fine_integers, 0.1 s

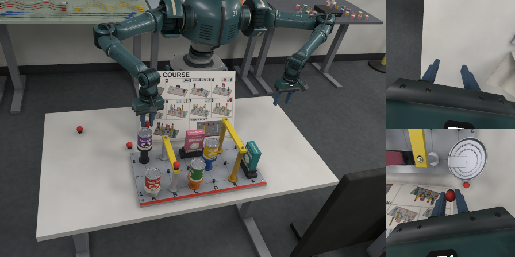R 461 -389 140, 0 -1 -100, 24 -97 1, 23. L 403 254 140, -1 0 -100, 1 -100 0, 52. Base. Camera 1367 -590 934, -70 31 -65, 30 95 12
46087,-38917,14023,31094,3862,-34,2272,40252,25442,14003,-31390,-197,101,5235,0,0,0

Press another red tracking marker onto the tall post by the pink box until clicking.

47267,-34162,15989,31125,3880,-35,1,40245,25444,14004,-31397,-198,99,5235,2,-20,0
